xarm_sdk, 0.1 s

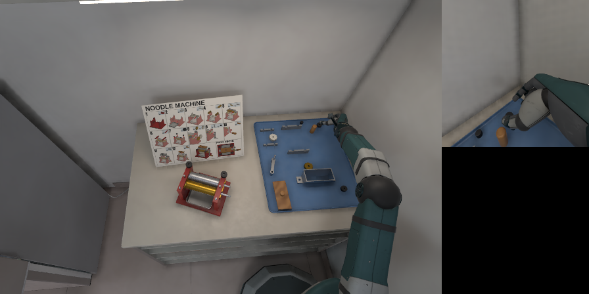R 597 -597 102, 69 -4 -72, -6 -100 0, 24, tips 15 20 124, 15 74 126, 7 44 74. Base. Camera 306 237 1012, 43 -31 -85, -58 -81 0
arm.set_servo_cartesian([597.2, -597.4, 101.8, -179.7, -43.8, -3.5])
arm.set_gripper_position(214)
arm.move_thumb(15.1, 19.6, 124.4)
arm.move_index(15.4, 73.6, 125.6)
arm.move_middle(6.6, 43.8, 74.0)
base.move(0.0, 0.0, 0.0)

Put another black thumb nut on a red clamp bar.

arm.set_servo_cartesian([600.5, -618.1, 68.9, -180.5, -44.7, -3.8])
arm.set_gripper_position(215)
arm.move_thumb(15.3, 19.4, 124.4)
arm.move_middle(6.6, 43.1, 73.3)
